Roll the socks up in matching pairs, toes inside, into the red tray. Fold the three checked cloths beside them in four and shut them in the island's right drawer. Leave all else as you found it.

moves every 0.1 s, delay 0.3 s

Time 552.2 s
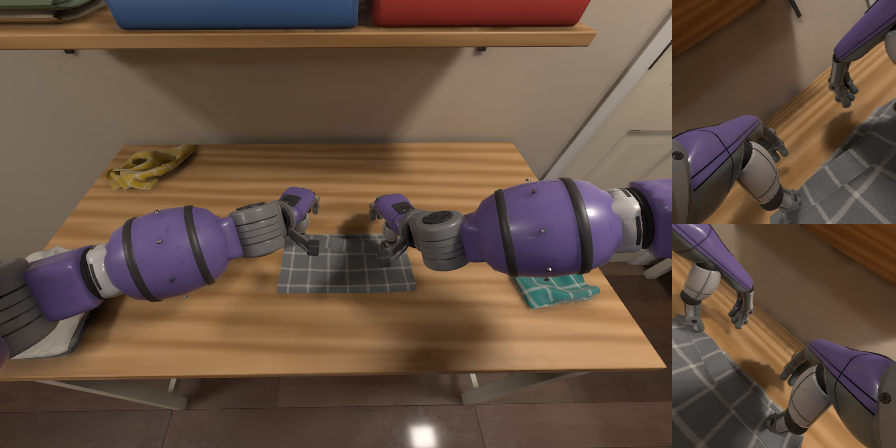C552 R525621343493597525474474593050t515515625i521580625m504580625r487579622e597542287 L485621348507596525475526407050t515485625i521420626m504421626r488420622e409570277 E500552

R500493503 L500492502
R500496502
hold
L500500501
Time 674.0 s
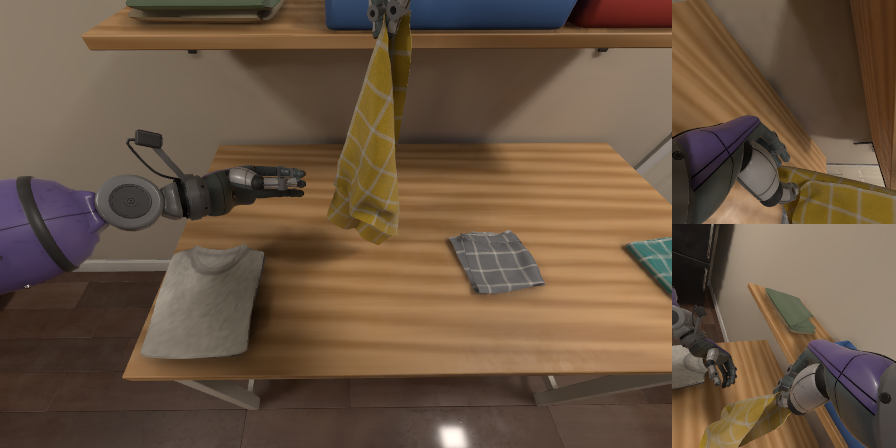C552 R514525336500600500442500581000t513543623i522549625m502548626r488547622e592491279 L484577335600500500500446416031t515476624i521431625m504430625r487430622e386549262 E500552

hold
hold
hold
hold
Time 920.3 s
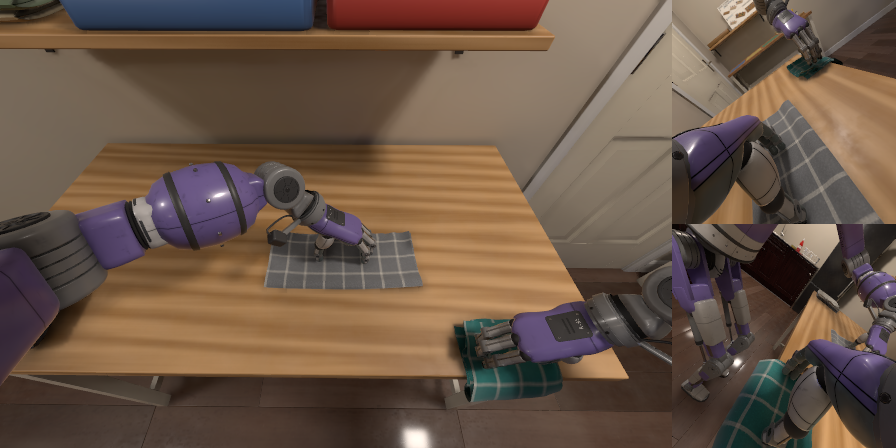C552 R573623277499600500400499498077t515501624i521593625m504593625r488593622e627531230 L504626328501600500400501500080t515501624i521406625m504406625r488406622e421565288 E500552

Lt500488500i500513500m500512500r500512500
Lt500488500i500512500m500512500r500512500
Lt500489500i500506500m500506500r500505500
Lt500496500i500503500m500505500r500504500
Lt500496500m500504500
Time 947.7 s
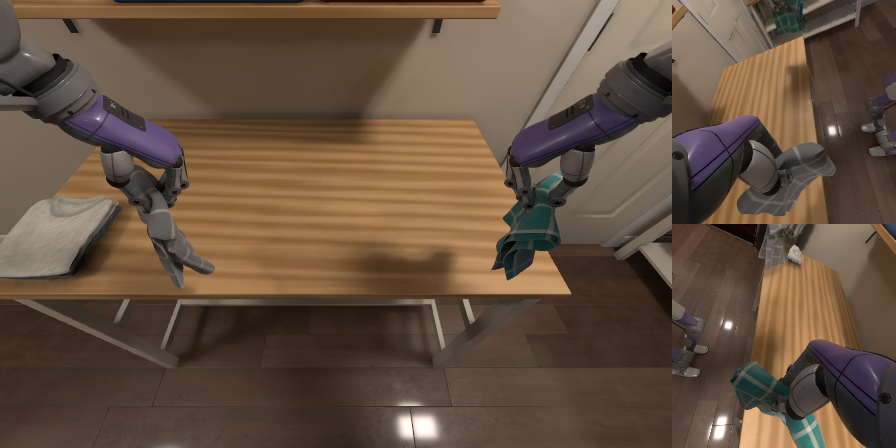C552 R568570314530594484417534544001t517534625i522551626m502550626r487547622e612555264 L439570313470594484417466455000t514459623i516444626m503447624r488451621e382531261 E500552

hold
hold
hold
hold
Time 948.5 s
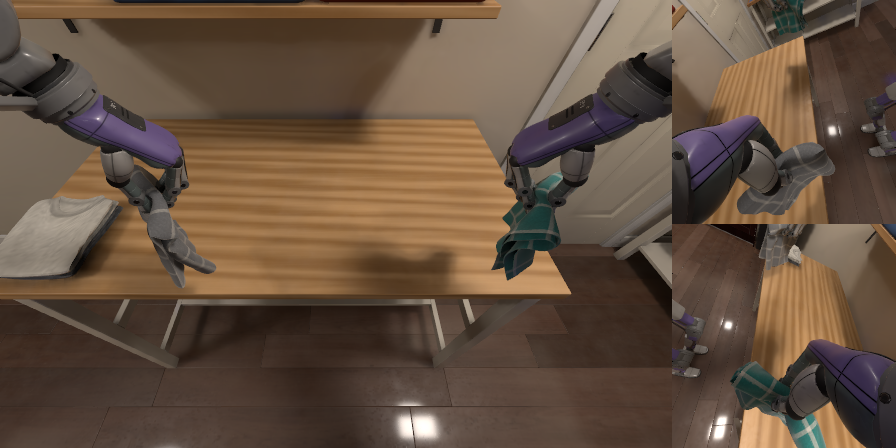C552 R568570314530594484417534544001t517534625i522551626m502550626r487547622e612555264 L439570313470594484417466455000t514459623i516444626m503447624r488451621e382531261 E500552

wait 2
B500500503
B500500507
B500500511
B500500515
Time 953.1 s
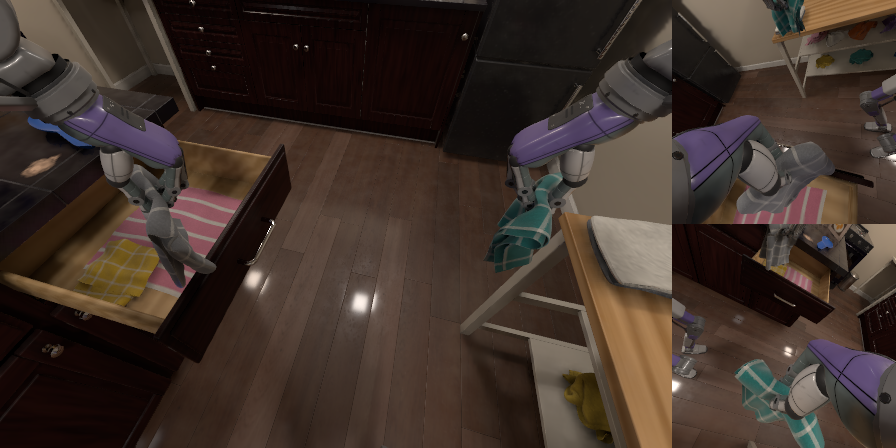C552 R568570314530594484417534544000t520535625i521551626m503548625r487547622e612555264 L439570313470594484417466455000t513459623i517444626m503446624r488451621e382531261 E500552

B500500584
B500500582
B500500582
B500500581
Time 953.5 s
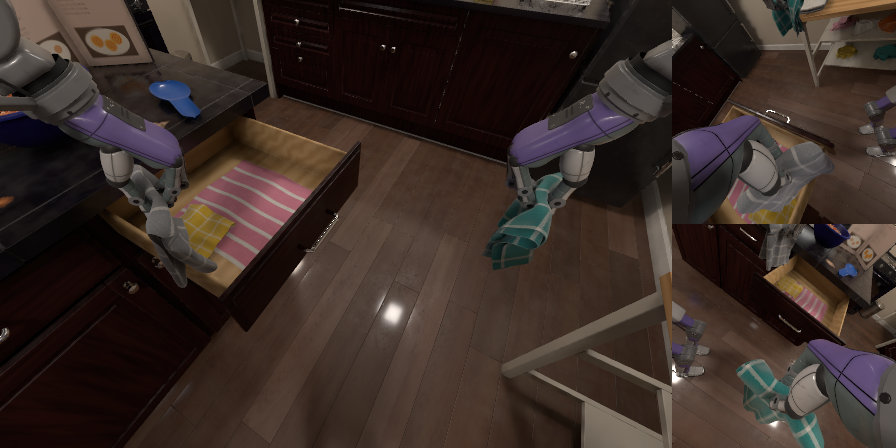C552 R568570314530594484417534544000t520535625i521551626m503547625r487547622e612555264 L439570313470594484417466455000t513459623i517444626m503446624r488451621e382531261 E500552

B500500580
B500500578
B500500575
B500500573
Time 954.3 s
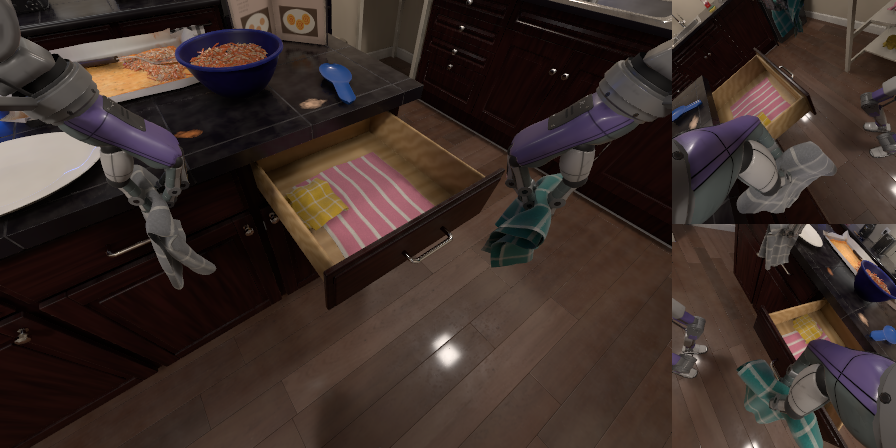C552 R568570314530594484417534544000t520535625i521551626m503547625r487547622e612555264 L439570313470594484417466455000t512459623i517444626m503446625r488451621e382531261 E500552

B500500559
B500500554
B500500551
B500500549
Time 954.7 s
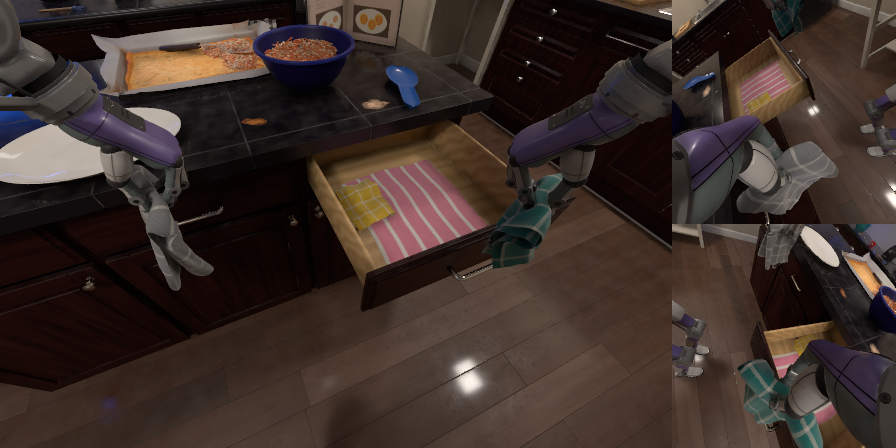C552 R568570314530594484417534544000t520535625i521551626m503547624r487547622e612555264 L439570313470594484417466455000t512459623i517444626m503446625r488451621e382531261 E500552

B500500546
B500500543
B500500537
B500500535
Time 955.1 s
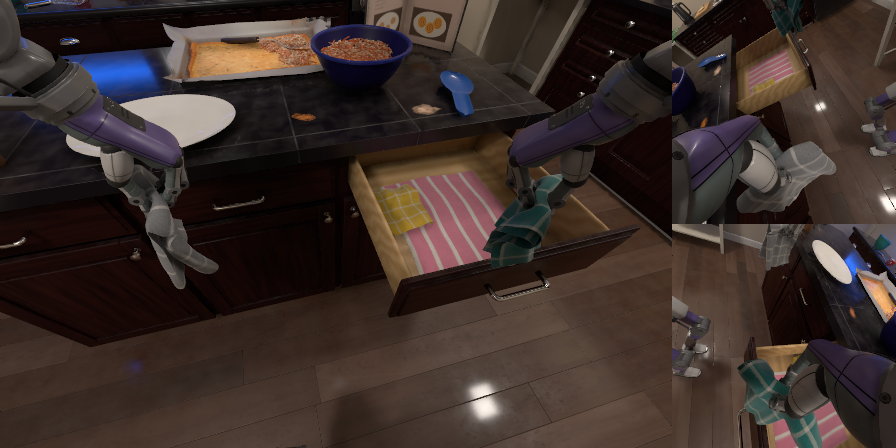C552 R568570314530594484417534544000t521535625i521551626m503547624r487547622e612555264 L439570313470594484417466455000t512459623i517444626m503446625r488451621e382531261 E500552

B500500531
B500500527
B500500523
B500500520
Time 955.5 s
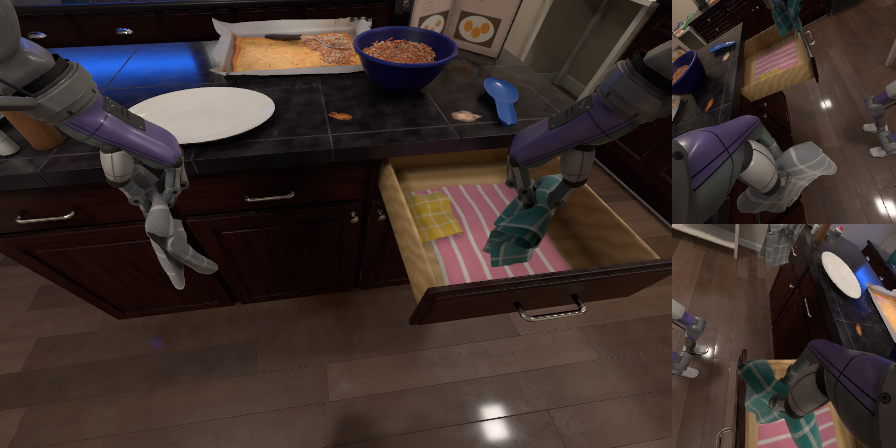C552 R568570314530594484417534544000t521535625i521551626m503547624r487547622e612555264 L439570313470594484417466455000t512459623i517444626m503446625r488451621e382531261 E500552

B500500516
B500500512
B500500508
hold
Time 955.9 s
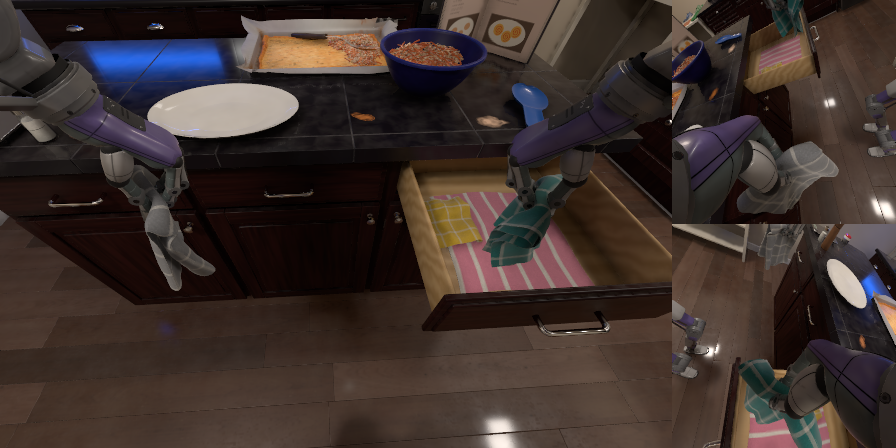C552 R568570314530594484417534544000t521535625i521551626m503547624r487547622e612555264 L439570313470594484417466455000t512459623i517444626m503446625r488451621e382531261 E500552

hold
hold
hold
hold
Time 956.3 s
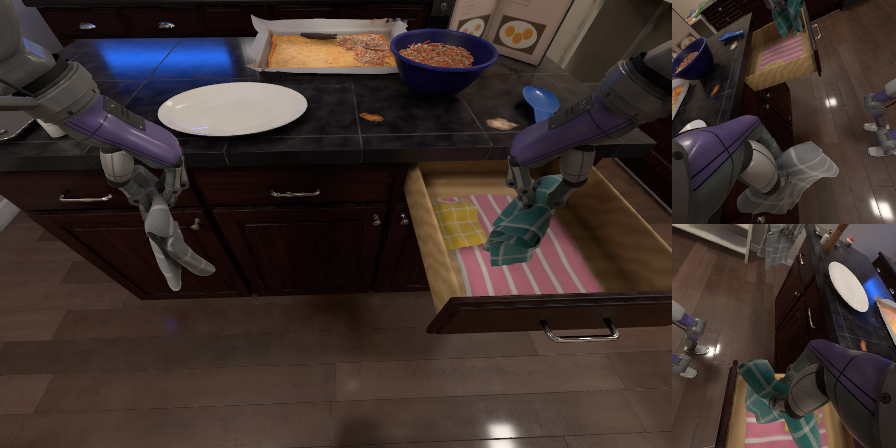C552 R568570314530594484417534544000t521535625i521551626m503547624r487547622e612555264 L439570313470594484417466455000t512459623i517444626m503446625r488451621e382531261 E500552

hold
hold
hold
hold
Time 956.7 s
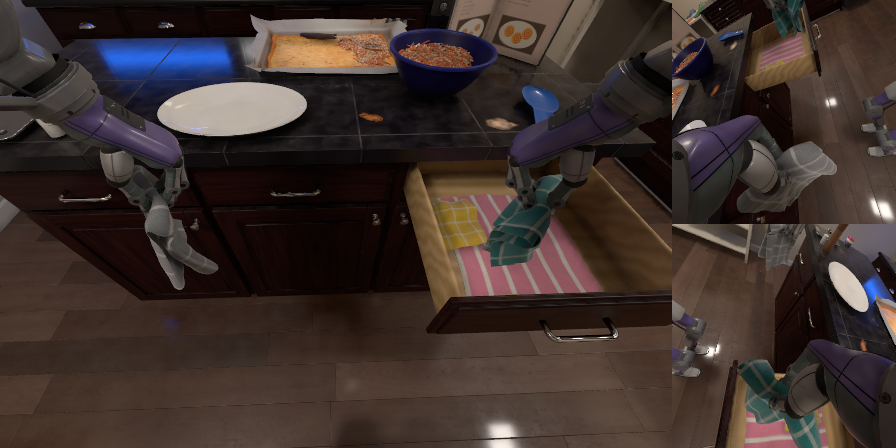C552 R568570314530594484417534544000t521535625i521551626m503547624r487547622e612555264 L439570313470594484417466455000t512459623i517444626m503446625r488451621e382531261 E500552

hold
hold
hold
hold
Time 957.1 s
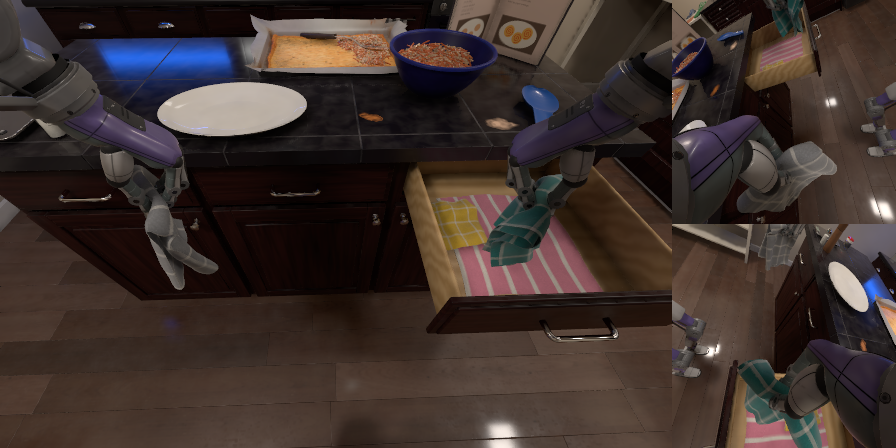C552 R568570314530594484417534544000t521535625i521551626m503547624r487547622e612555264 L439570313470594484417466455000t512459623i517444626m503446625r488451621e382531261 E500552

hold
hold
hold
hold
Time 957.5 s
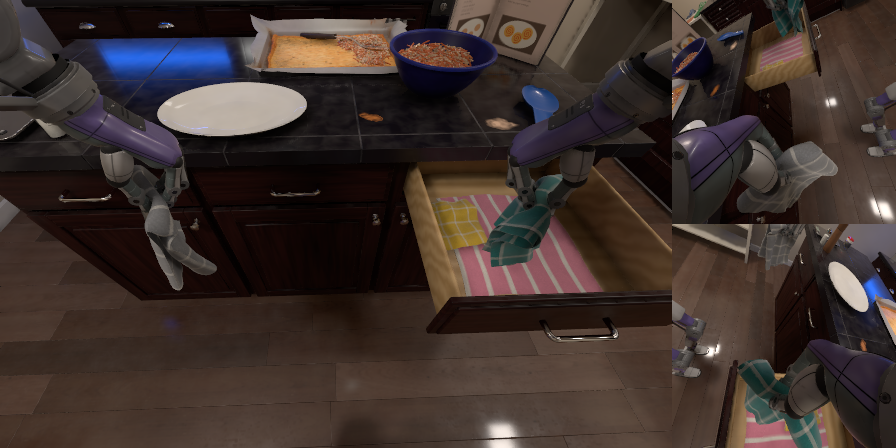C552 R568570314530594484417534544000t521535625i521551626m503547624r487547622e612555264 L439570313470594484417466455000t512459623i517444626m503446625r488451621e382531261 E500552

hold
hold
hold
hold
hold
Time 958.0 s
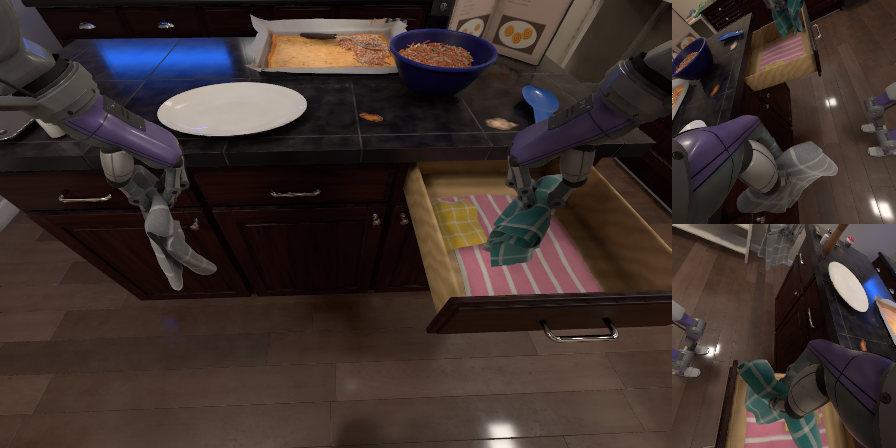C552 R568570314530594484417534544000t521535625i521551626m503547624r487547622e612555264 L439570313470594484417466455000t512459623i517444626m503446625r488451621e382531261 E500552

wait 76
B500498500
B500495501
B500492501
B501488500
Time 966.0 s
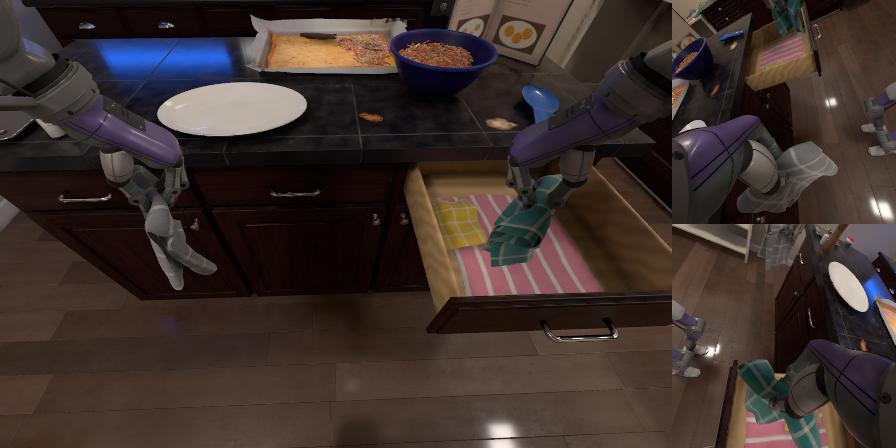C552 R568570314530594484417534544000t521535625i521551626m503547624r487547622e612555264 L439570313470594484417466455000t512459623i517444626m503446625r488451621e382531261 E500552

B501485500
B501482501
B500480501
B501477501
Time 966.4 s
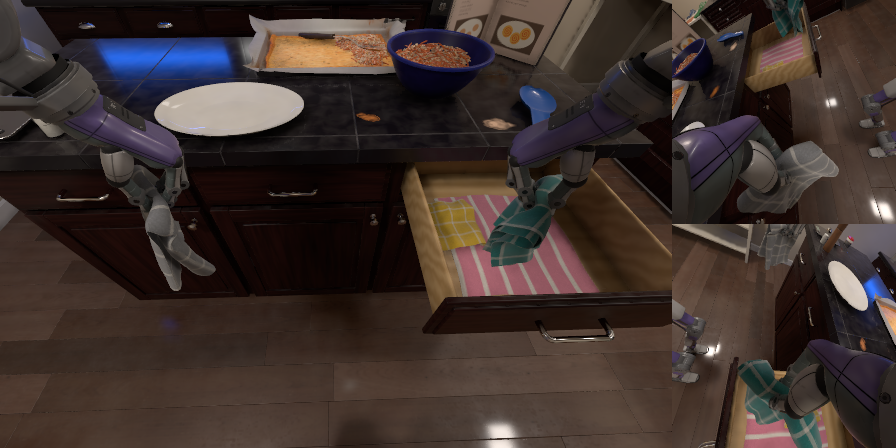C552 R569570314530594484417534544000t521535625i521551626m503547624r487547622e613555264 L439570313470594484417466455000t512459623i517444626m503446625r488451621e383531261 E500552

B501474501
B501471501
B501470501
B501467501
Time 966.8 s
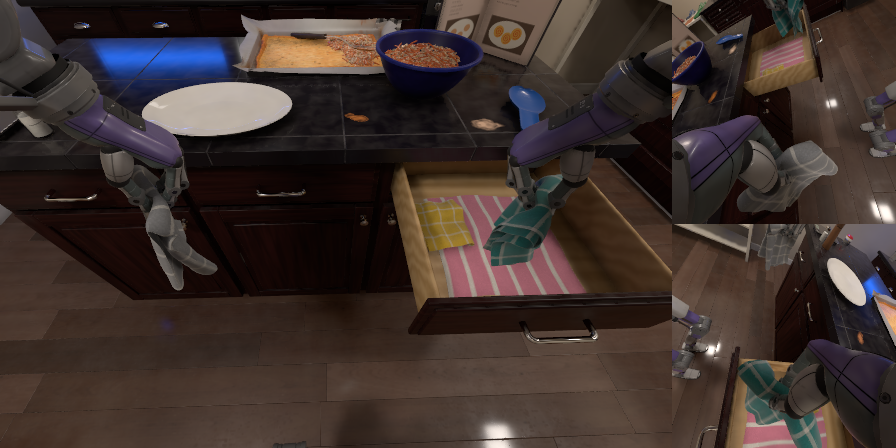C552 R569570314530594484417534544000t521535625i521551626m503547624r487547622e614555264 L439570313470594484417466455000t512459623i517444626m503446625r488451621e384531261 E500552

B501466501
B501464501
B502462501
B502461501
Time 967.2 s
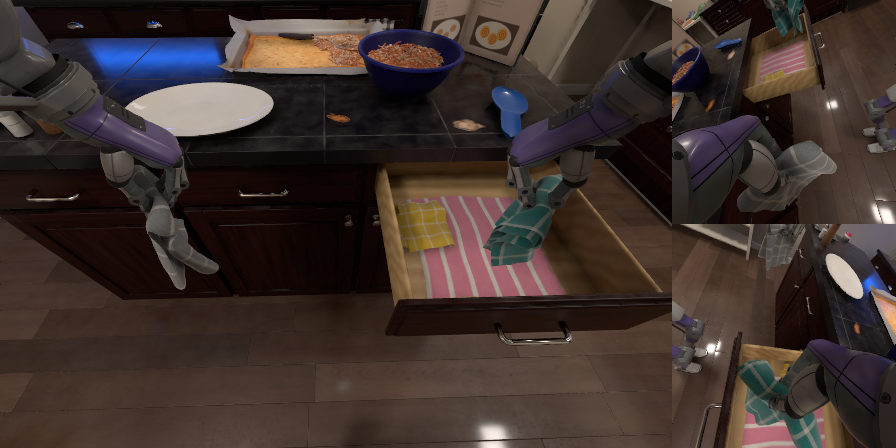C552 R568570314530594484417534544000t521535625i521551626m503547624r487547622e614555264 L439570313470594484417466455000t512459623i517444626m503446625r488451621e384531261 E500552

B501461501
B501460502
B501459502
B502459502
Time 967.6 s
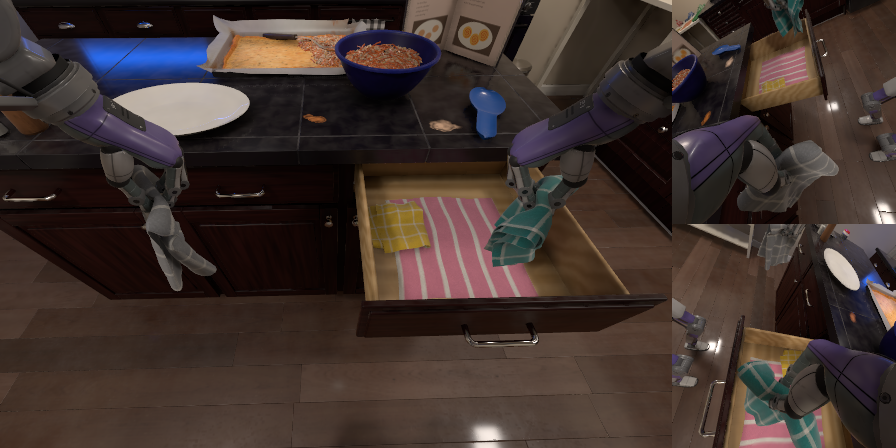C552 R568570314530594484417534544000t521535625i521551626m503547624r487547622e614555264 L439570313470594484417465455000t512459623i517444626m503446625r488451621e384531261 E500552

B502459501
B502458501
B501460501
B501461501
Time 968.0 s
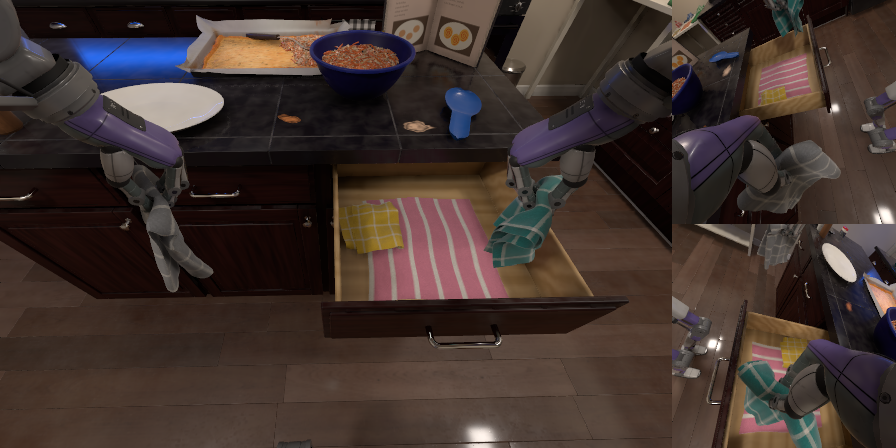C552 R568570314530594484417534544000t521535625i521551626m503547624r487547622e614555264 L439570313470594484417466455000t512459623i517444626m503446625r488451621e384531261 E500552

B501461502
B502463502
B502464501
B501465501
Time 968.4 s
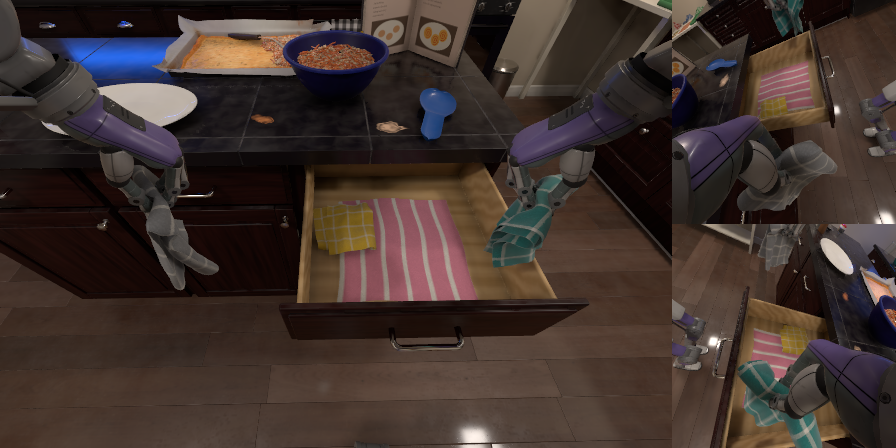C552 R568570314530594484417534544000t521535625i521551626m503547624r487547622e614555264 L439570313470594484417466455000t512459623i517444626m503446625r488451621e384531261 E500552

B501468501
B501470501
B501472501
B501474501
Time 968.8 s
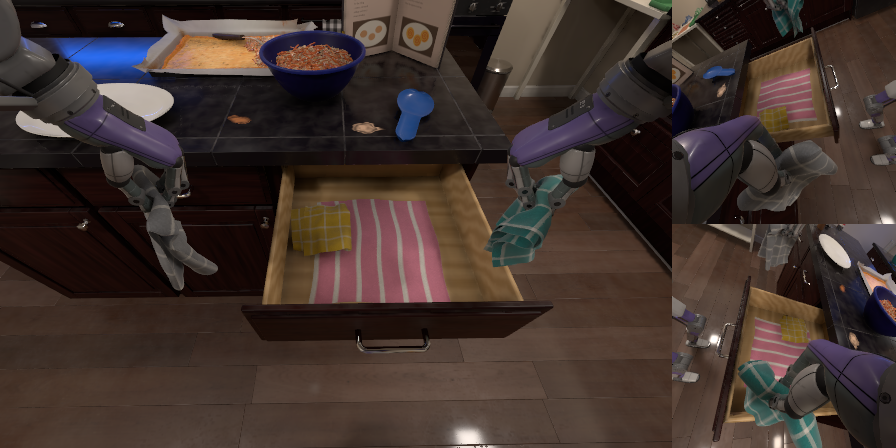C552 R568570314530594484417534544000t521535625i521551626m503547624r487547622e613555264 L439570313470594484417465455000t512459623i517444626m503446625r488451621e383531261 E500552

B501477501
B501480501
B500483501
B500486500
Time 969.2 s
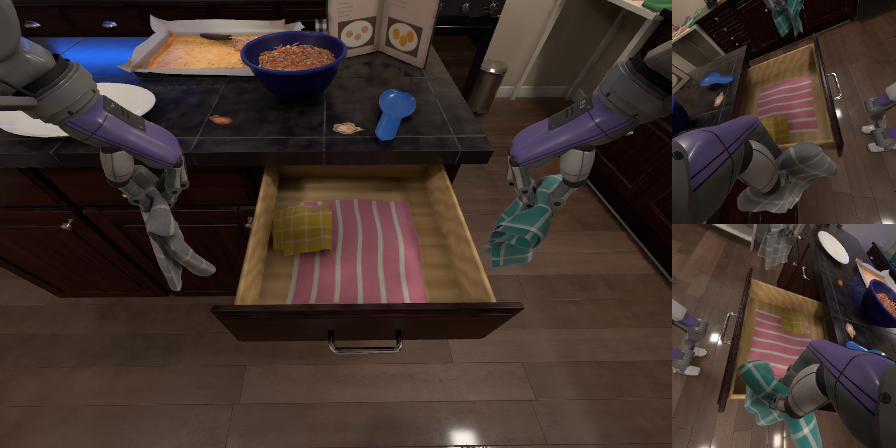C552 R568570314530594484417534544000t521535625i521551626m503547624r487547622e613555264 L439570313470594484417465455000t512459623i517444626m503446625r488451621e383531261 E500552

B500489500
B501492500
B501495500
hold
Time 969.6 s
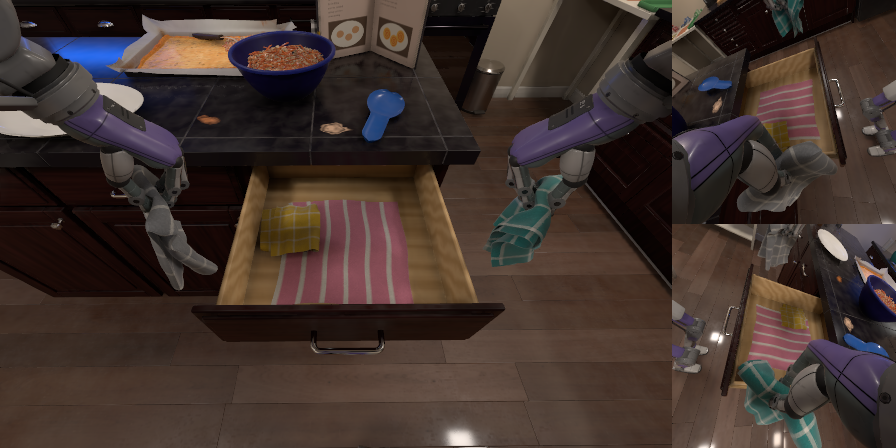C552 R568570314530594484417534544000t521535625i521551626m503547624r487547622e612555264 L439570313470594484417465455000t512459623i517444626m503446625r488451621e383531261 E500552

hold
hold
hold
hold
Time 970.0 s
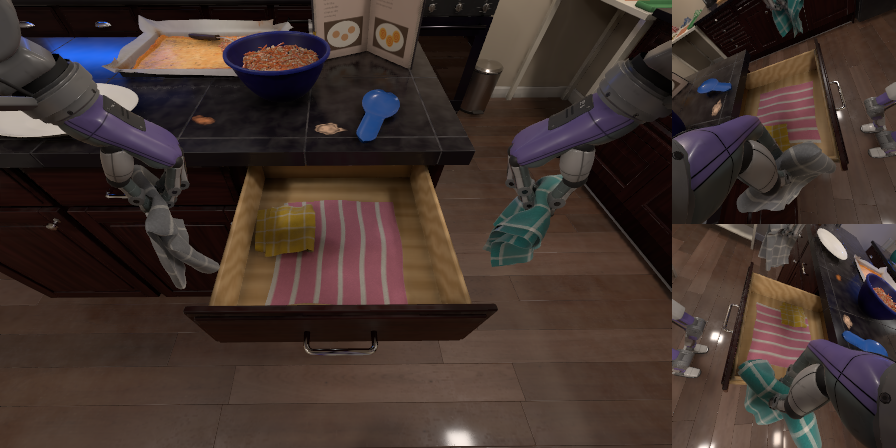C552 R568570314530594484417534544000t521535625i521551626m503547624r487547622e612555264 L439570313470594484417465455000t512459623i517444626m503446625r488451621e382531261 E500552

hold
hold
hold
hold
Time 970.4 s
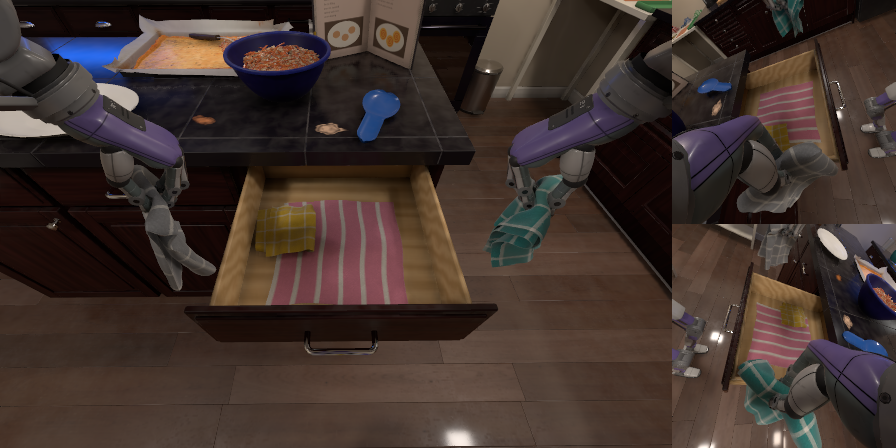C552 R568570314530594484417534544000t521535625i521551626m503547624r487547622e612555264 L439570313470594484417466455000t512459623i517444626m503446625r488451621e382531261 E500552

hold
hold
hold
hold
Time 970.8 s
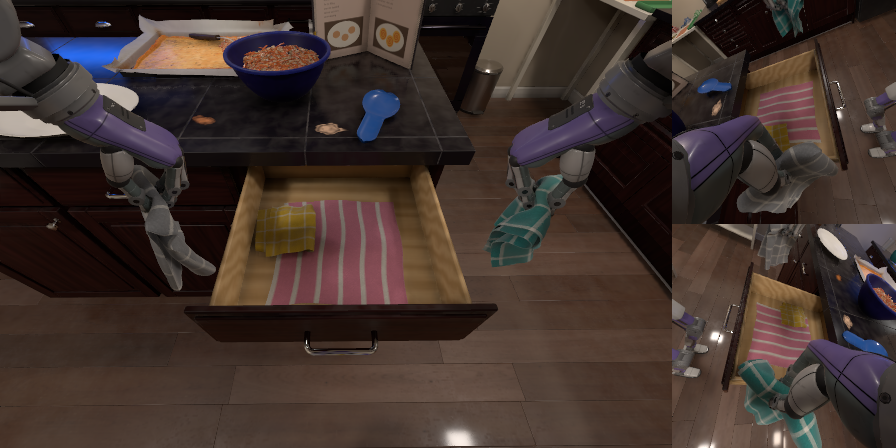C552 R568570314530594484417534544000t521535625i521551626m503547624r487547622e612555264 L439570313470594484417466455000t512459623i517444626m503446625r488451621e382531261 E500552

hold
hold
hold
hold
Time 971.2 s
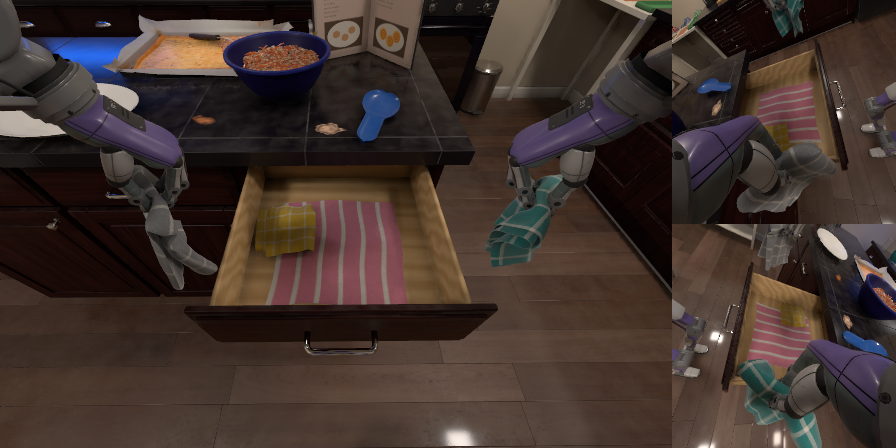C552 R568570314530594484417534544000t521535625i521551626m503547624r487547622e612555264 L439570313470594484417466455000t512459623i517444626m503446625r488451621e382531261 E500552

hold
hold
hold
hold
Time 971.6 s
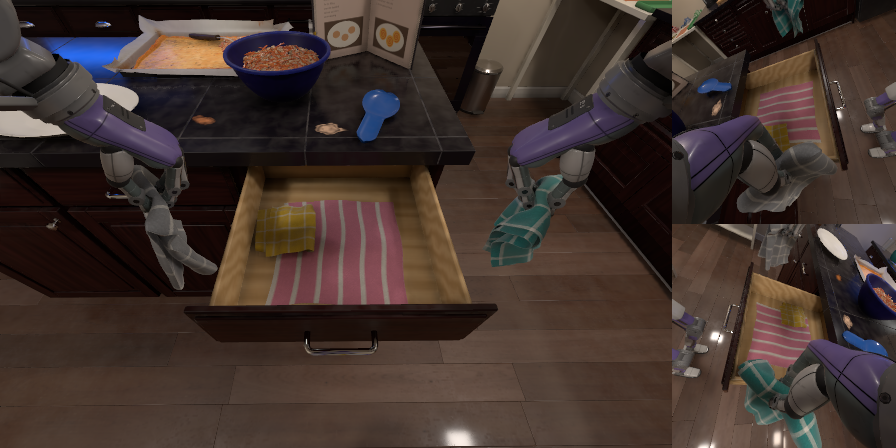C552 R568570314530594484417534544000t521535625i521551626m503547624r487547622e612555264 L439570313470594484417466455000t512459623i517444626m503446625r488451621e382531261 E500552

hold
hold
hold
hold
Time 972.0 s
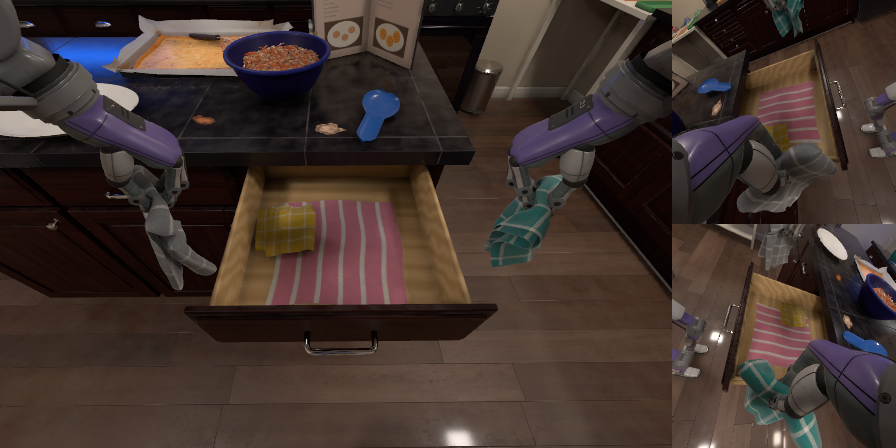C552 R568570314530594484417534544000t521535625i521551626m503547624r487547622e612555264 L439570313470594484417466455000t512459623i517444626m503446625r488451621e382531261 E500552

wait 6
L493506501499505503500
L485511502498511506500
L482514503497513507500
L482514503497513508500
L482514503497513508500
L483515503498513508500
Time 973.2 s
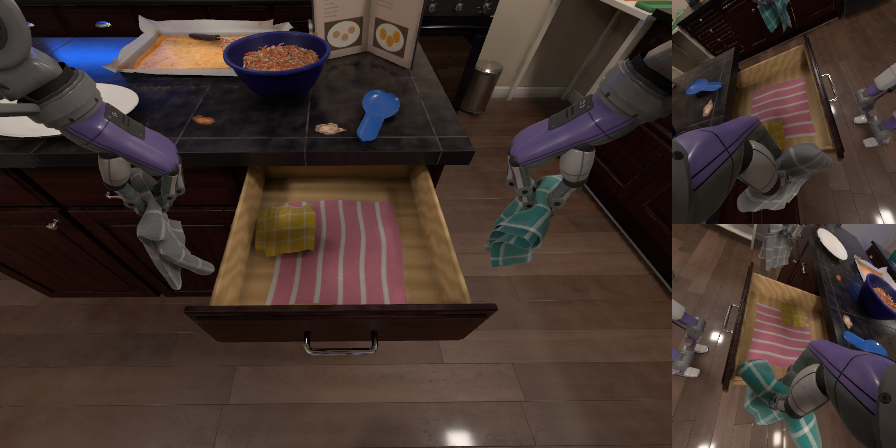C552 R568570314530594484417534544000t521535625i521551626m503547624r487547622e612555264 L434573314462591485415459466000t512459623i517444626m503446625r488451621e383532261 E500552

L487517502499511507500
L492520501499510507500
L494522501499510507500
L495522501499510507500
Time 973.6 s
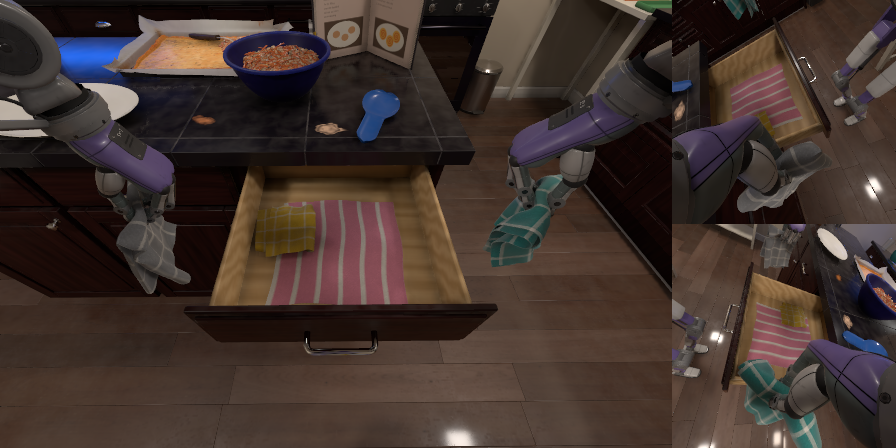C552 R568570314530594484417534544000t521535625i521551626m503547624r487547622e612555264 L426580315450586491416449483000t513459623i517444626m503446625r488451621e383534263 E500552

L494523501499510508500
L495522501500509507500
L499521500500505506500
L503519500500502504500
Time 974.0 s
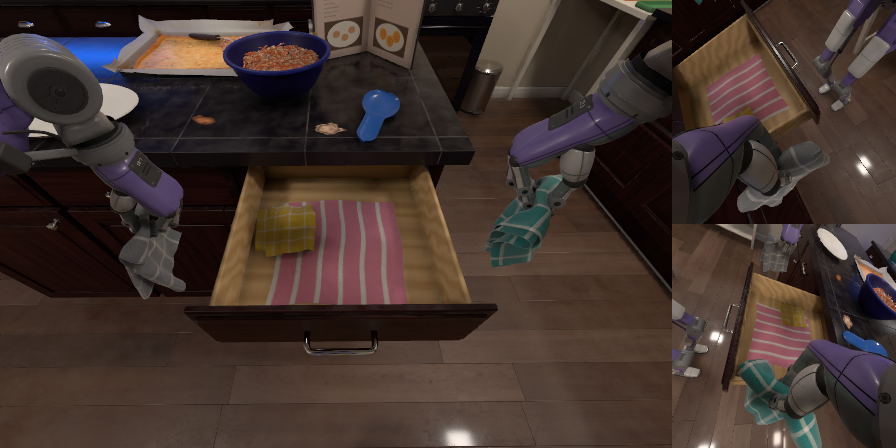C552 R568570314530594484417534544000t521535625i521551626m503547624r487547622e612555264 L423589316440580497420440496000t513459623i517444626m503446625r488451621e385537265 E500552

L504519500500500503500
L504519500500500503500e504504506
L505519500500500503500
L504517500501500503500
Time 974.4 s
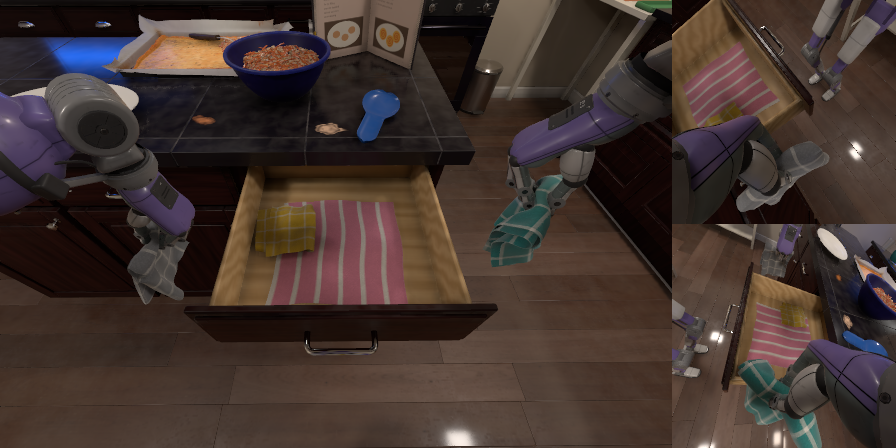C552 R568570314530594484417534544000t521535625i521551626m503547624r487547622e612555264 L423597316435576500424435500000t513459623i517444626m503446624r488451621e386540267 E500552

L503511499
hold
hold
hold
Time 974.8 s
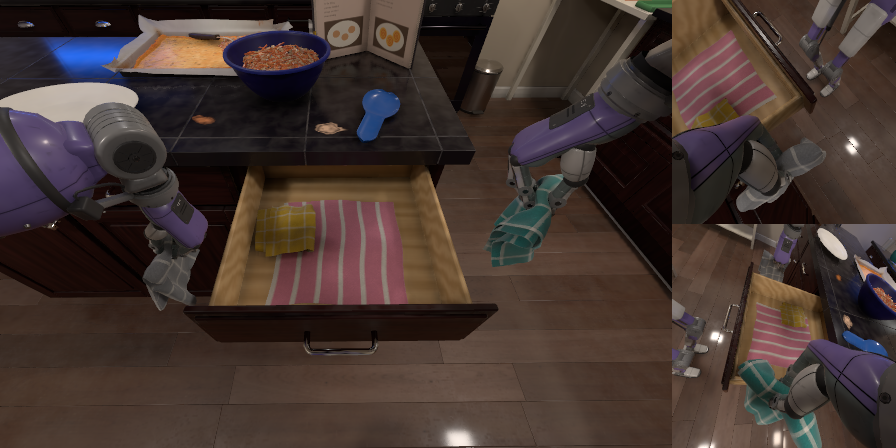C552 R568569313530594484417534544000t521535625i521551626m503547624r487547622e612555264 L425604316432573500427432500000t513459623i517444626m503446624r488451621e388542269 E500552

hold
hold
hold
hold
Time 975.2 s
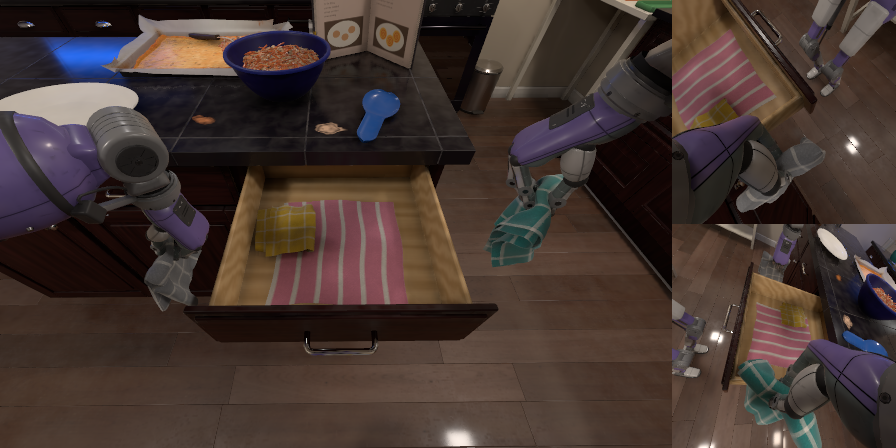C552 R568569313530594484417534544000t521535625i521551626m503547624r487547622e612555264 L425604316432573500427432500000t513459623i517444626m503446624r488451621e388542269 E500552

hold
hold
hold
hold
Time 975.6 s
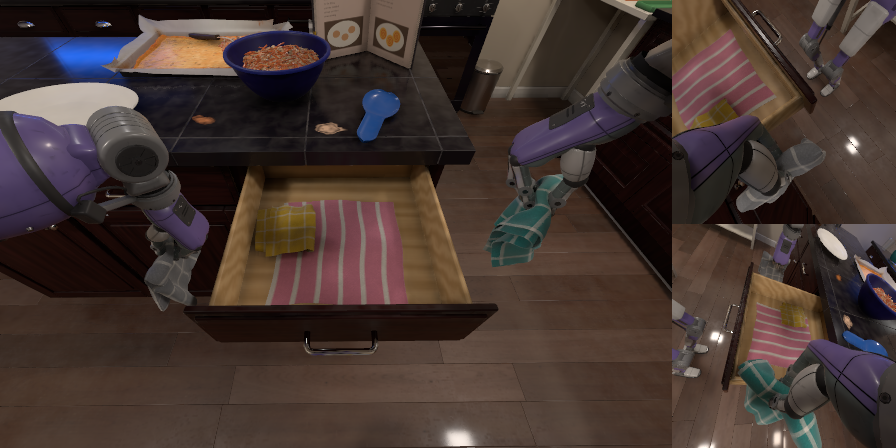C552 R568569313530594484417534544000t521535625i521551626m503547624r487547622e612555264 L425604316432573500427432500000t513459623i517444626m503446624r488451621e388542269 E500552

hold
hold
hold
hold
hold
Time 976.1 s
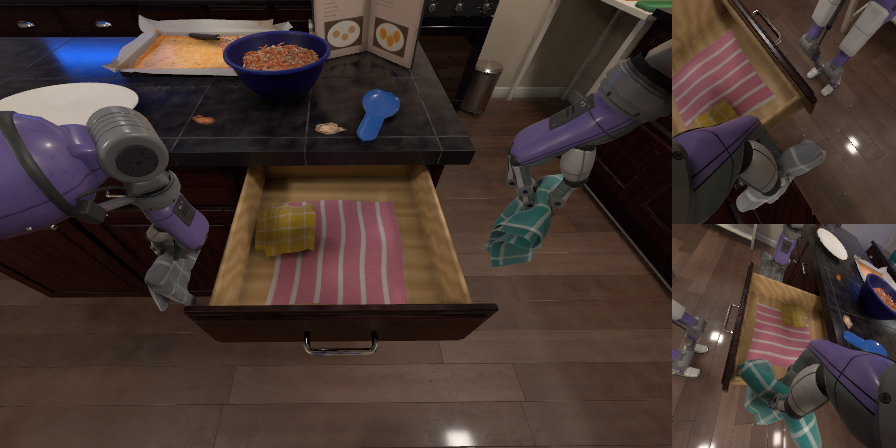C552 R568569313530594484417534544000t521535625i521551626m503547624r487547622e612555264 L425604316432573500427432500000t513459623i517444626m503446624r488451621e388542269 E500552

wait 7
L507502501
L514503502
L517503502
L517503502
L517503502
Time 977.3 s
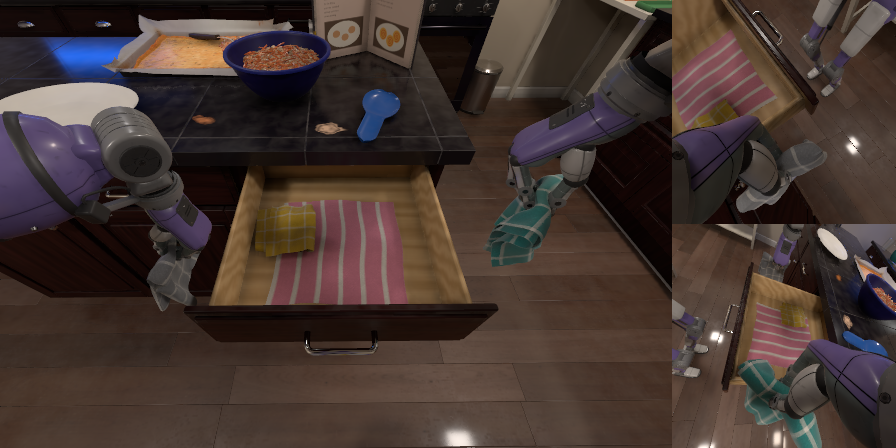C552 R568569313530594484417534544000t521535625i521551626m503547624r487547622e612555264 L428604316432573500427432499000t513459623i517444626m503446624r488451621e389543271 E500552

L517503502
L518502502
L517502501
L517502501
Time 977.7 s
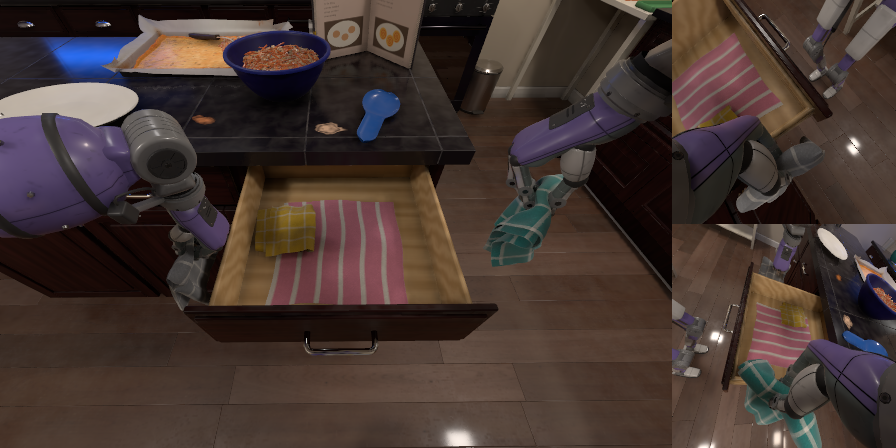C552 R568569313530594484417534544000t521535625i521551626m503547624r487547622e612555264 L435606317432573500427432500000t513459623i517444626m503446624r488451621e393545275 E500552

L517501501
L517500500
L517500500
L517501500
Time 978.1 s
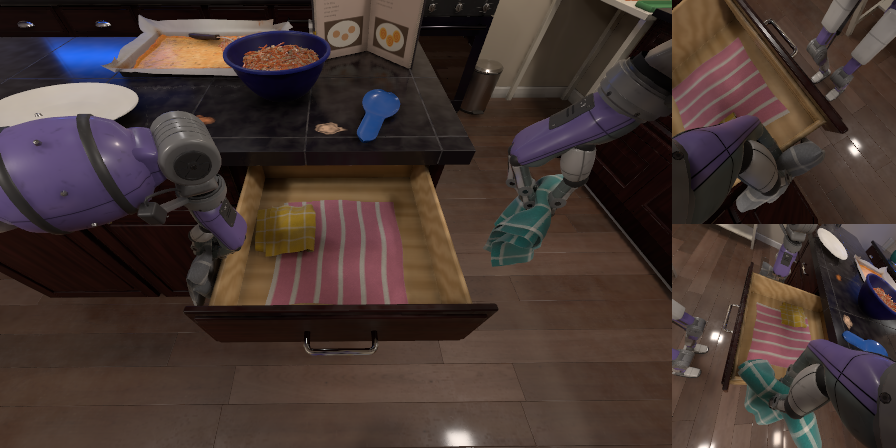C552 R568569313530594484417534544000t521535625i521551626m503547624r487547622e612555264 L442606317432573500427432499000t513459623i517444626m503446624r488451621e397546279 E500552

L517501501
L517503500e512501510
L517506500e512501509
L517507500
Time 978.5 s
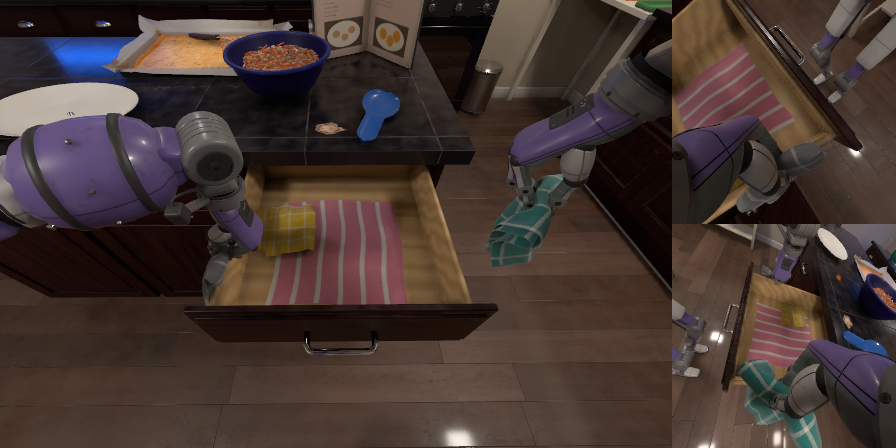C552 R568569313530594484417534544000t521535625i521551626m503547624r487547622e612555264 L449607318432573500427432500000t513459623i517444626m503446624r488451621e402548283 E500552

L516507500
L514510500
L512513500
L511514499
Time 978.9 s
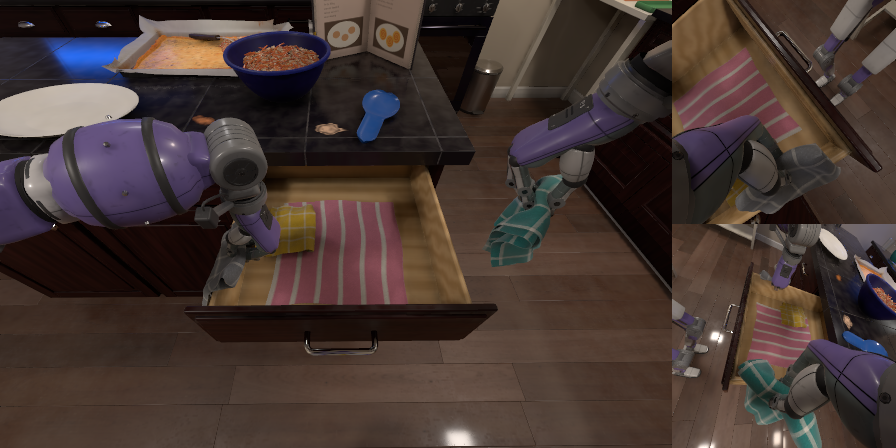C552 R568570314530594484417534544000t521535625i521551626m503547624r487547622e612555264 L456610318432573500427432500000t513459623i517444626m503446624r488451621e407549287 E500552

L510514499
L510514500
L510513500
L506508500
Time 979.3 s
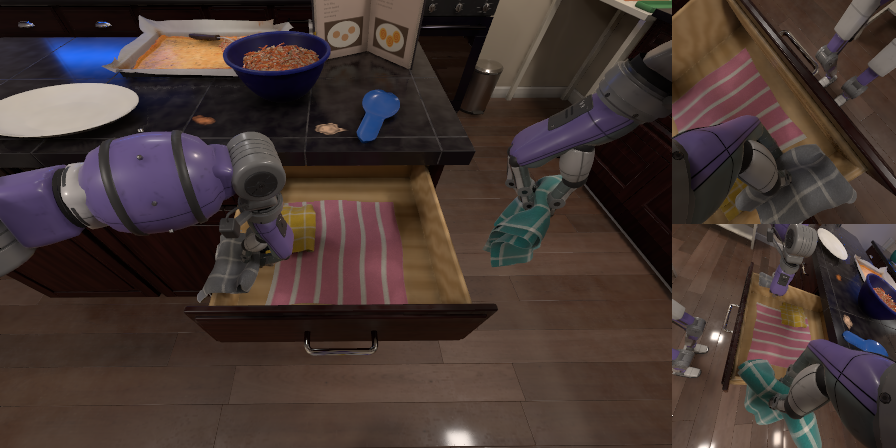C552 R568570314530594484417534544000t521535625i521551626m503547624r487547622e612555264 L461615318432573500427432500000t513459623i517444626m503446624r488451621e411553288 E500552

L502503500
hold
hold
hold
